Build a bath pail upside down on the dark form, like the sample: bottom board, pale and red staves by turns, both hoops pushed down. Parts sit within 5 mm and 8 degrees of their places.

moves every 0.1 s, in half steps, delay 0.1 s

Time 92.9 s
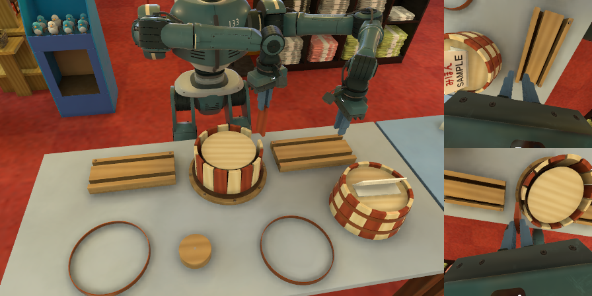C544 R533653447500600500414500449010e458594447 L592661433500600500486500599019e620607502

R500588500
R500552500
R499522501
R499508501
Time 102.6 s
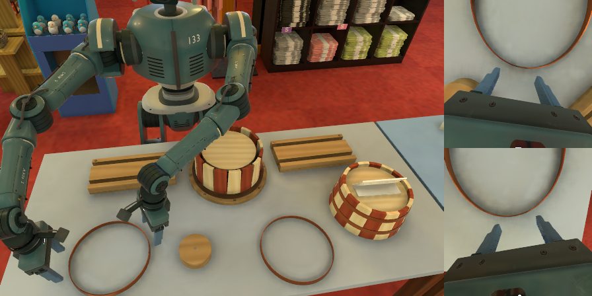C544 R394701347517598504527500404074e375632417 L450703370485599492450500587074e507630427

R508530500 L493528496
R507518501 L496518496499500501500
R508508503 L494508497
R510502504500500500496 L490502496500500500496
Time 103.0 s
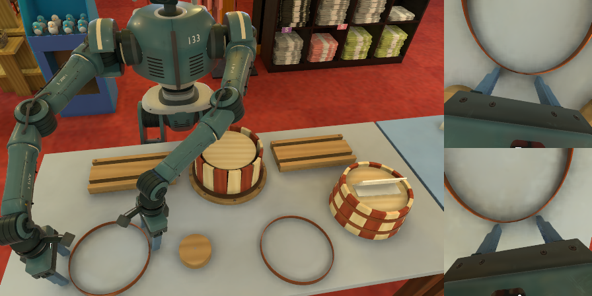C544 R396706347517598505527500404074e376634417 L448707369485598491450500587074e504633428

R515502507 L483500494
R520500509 L479500493
R525500509 L477500494
R531502509 L476500496
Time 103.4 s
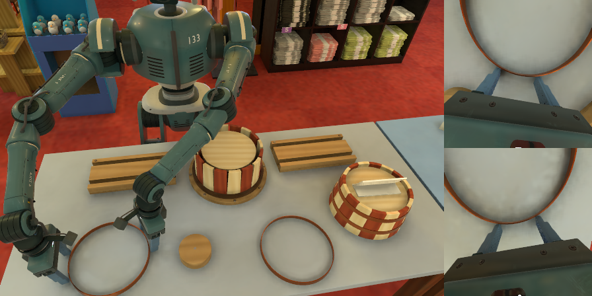C544 R396706348515599503525499403071e374633418 L447707368487599493450500587071e498634430

L476500496
hold
hold
hold
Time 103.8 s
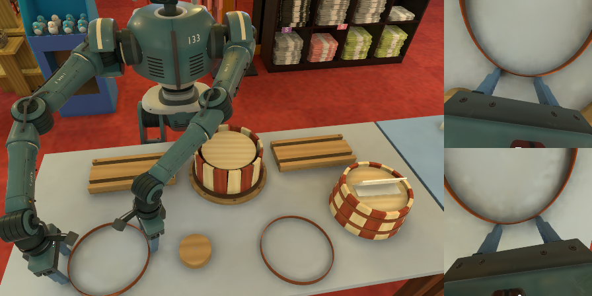C544 R396706348514599503525499403071e374633418 L447707368488599493450500587071e496635431

R532494510 L476492498
R535482513 L477480500496502507500
R546454524e477468508 L490450507
R559428537503496492500 L504424518496504507500
R574414553503498492500 L521408533494506508500
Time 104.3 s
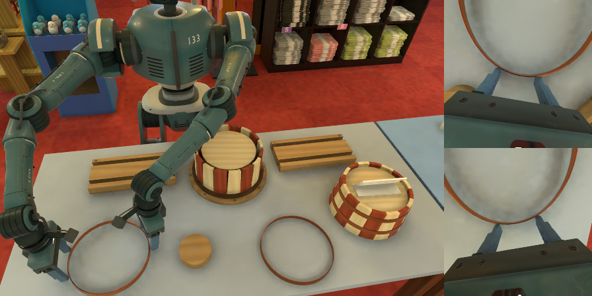C544 R398699350514599502524499403072e368627420 L449701369489599493451501587071e506627427

R586410567506500492500 L534402543496508510500
R594406576506502492500 L545398551498510510500
R604402586504502490500 L555398558498512510500
R609412594504504490500 L563408567497514508500
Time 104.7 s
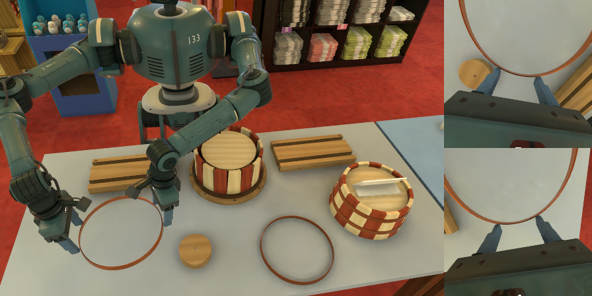C544 R410680362513599501518499402072e360617425 L463682379489599493455501589071e531611428

R609440597504504490500 L564436568497514508500
R609466597504504490500e503480500 L564464568498516510500
R609484594503504492500e514486492 L564482566498516510500
R609492594503504492500e523488486 L566490567497516508500
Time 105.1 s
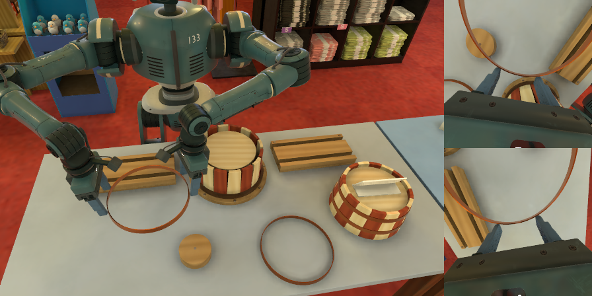C544 R426670378514599501512499401072e359613426 L480671392488599494461501592071e549605434

R608496596503504492500e531490480 L564494568499516507500e584494557
R608496596502506490500e541488476 L564496568500516508500
R608496596503506489500 L564496568498516510500
R609496594503504489500 L566496567497516508500
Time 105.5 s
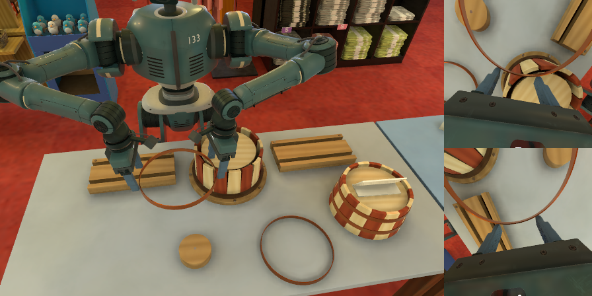C544 R446670399513599499502499400072e368609421 L501671408487599495469500595072e573604451

R608494593502504490500 L566496567499516507500
R608494593502506490500 L567498568499516507500
R608494593502506490500 L567498568500516508500
R604496589502504490500 L563498567500516508500e551524604
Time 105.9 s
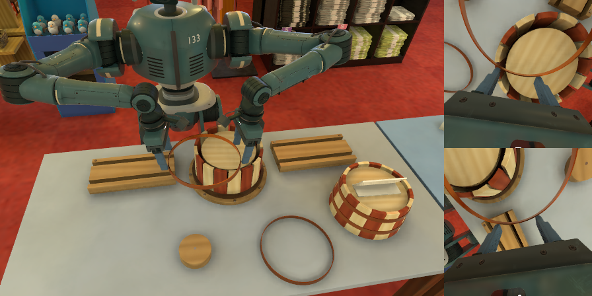C544 R464670418513599498494499400072e384606415 L520671422487599496477501597072e588609471

R594496579502504490500 L553498560499516507500e539522597
R580494564502502487500 L539498548499514507500e525520579
R556494540 L517498531
R537494520 L497500517
